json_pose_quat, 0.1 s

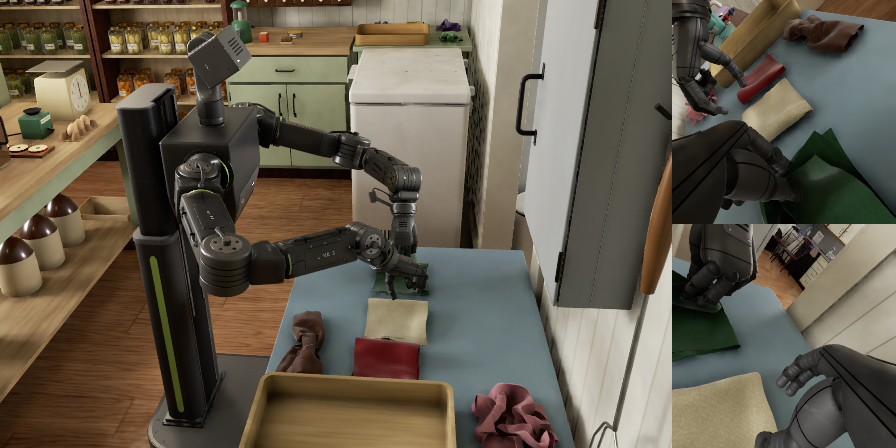R 536 -247 851, 7 5 -100, 85 52 8, 45, tips 13 11 104, 20 68 105, 5 68 105, -8 34 55, -18 33 50. L 512 -75 827, -1 13 -99, -5 99 13, 0, tips 13 -32 106, 23 -41 105, 8 -45 108, -8 -36 47, -18 -35 43. Base. Camera 561 -1469 1675, -13 87 -47, 99 13 -3
{"right": {"position": [0.536, -0.247, 0.851], "rotation": [0.018, 0.489, 0.872, 0.036], "gripper": 0.045, "thumb": [0.013, 0.011, 0.104], "index": [0.020, 0.068, 0.105], "middle": [0.005, 0.068, 0.105], "ring": [-0.008, 0.034, 0.055], "little": [-0.018, 0.033, 0.050]}, "left": {"position": [0.512, -0.075, 0.827], "rotation": [0.003, 0.024, -0.998, -0.063], "gripper": 0.000, "thumb": [0.013, -0.032, 0.106], "index": [0.023, -0.041, 0.105], "middle": [0.008, -0.045, 0.108], "ring": [-0.008, -0.036, 0.047], "little": [-0.018, -0.035, 0.043]}, "base": [0.000, 0.000, 0.000]}

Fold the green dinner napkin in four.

{"right": {"position": [0.537, -0.254, 0.852], "rotation": [0.020, 0.483, 0.874, 0.038], "little": [-0.018, 0.033, 0.049]}, "left": {"position": [0.512, -0.086, 0.817], "rotation": [0.002, 0.024, -0.993, -0.115], "gripper": 0.001, "thumb": [0.014, -0.053, 0.100], "index": [0.018, -0.032, 0.102], "middle": [0.005, -0.034, 0.102], "ring": [-0.009, -0.036, 0.047], "little": [-0.018, -0.036, 0.043]}}
